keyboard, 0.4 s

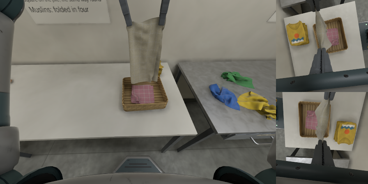R 104 111 510, -3 100 7, 2 -7 100, 2. L -40 114 511, 24 97 7, 0 7 -100, 2. Base. Head 0 49. Camera 576, 0 75 66, 100 0 0

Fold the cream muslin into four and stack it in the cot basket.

R> d1 z2 L> d1 x2 B 0 43 -0.1
